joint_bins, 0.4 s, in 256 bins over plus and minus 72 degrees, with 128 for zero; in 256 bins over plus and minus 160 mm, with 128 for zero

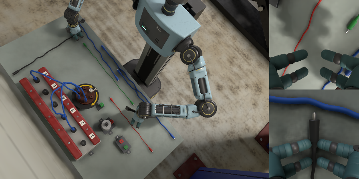R joints 46 83 -83 105 74 -57 -67, 355 -417 -8, 0 0 -100, -6 100 0, 8, tips 19 -12 109, 19 12 109, -19 12 109, -19 -12 109. L joints 41 69 -61 114 68 -81 71, 399 300 64, 0 0 -100, -88 -47 0, 20, tips 19 19 110, 19 -18 109, -19 -18 109, -19 18 109. Torso joints 757. Base. Camera 721 334 1263, -33 -14 -93, -76 63 17

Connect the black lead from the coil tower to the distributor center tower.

128 128 128 128 128 128 128 19 128 127 127 128 129 127 128 125 128 128 132 128 128 128 128 128 128 128 128 47 128 128 128 128 128 128 128 128 128 128 128 128 128 128 128 128
